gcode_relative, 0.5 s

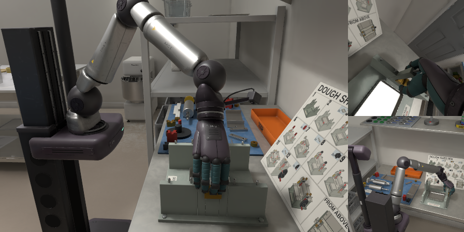R 493 -338 100, -5 10 -99, 9 -99 -11, 35, tips 15 22 125, 21 72 125, 4 71 125, -12 72 122, -28 75 109. Base. Camera 450 -843 439, -9 94 -34, 100 8 -2

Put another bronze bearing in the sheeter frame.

G91 G1 X-4.5 Y13.6 Z87.6
